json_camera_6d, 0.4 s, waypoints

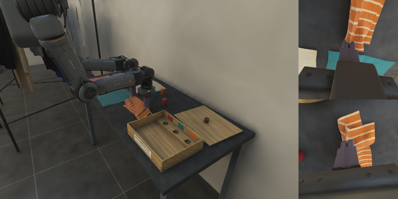R -17 35 1113, -1 88 48, -83 26 -49, 2. L -110 -35 1237, 0 88 48, -83 26 -49, 2. Base. Camera 1402, 1 -88 -48
{"right": {"position": [-0.017, 0.035, 1.113], "rotation": [0.550, 0.407, -0.729, -0.835, 0.259, -0.485], "gripper": 0.002}, "left": {"position": [-0.110, -0.035, 1.237], "rotation": [0.554, 0.404, -0.728, -0.833, 0.264, -0.486], "gripper": 0.002}, "base": [0.000, 0.000, 0.000]}

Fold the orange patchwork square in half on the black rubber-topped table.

{"right": {"position": [-0.002, 0.049, 1.133], "rotation": [0.550, 0.407, -0.729, -0.835, 0.261, -0.484], "gripper": 0.002}, "left": {"position": [-0.095, -0.021, 1.257], "rotation": [0.553, 0.404, -0.728, -0.833, 0.266, -0.485], "gripper": 0.000}, "base": [0.000, 0.000, 0.000]}
